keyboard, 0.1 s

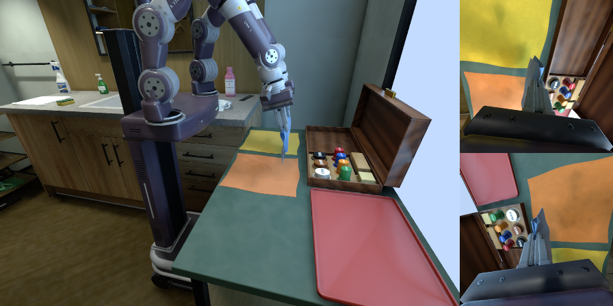R 169 258 679, 27 96 -9, -92 29 27, 3. L 213 260 840, 26 96 -8, 92 -27 -27, 2. Base. Camera 431, -2 45 89, 100 4 0

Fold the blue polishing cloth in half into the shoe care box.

R> d12 r1 w18 l1 z2 L> d13 r1 w18 l1 x2
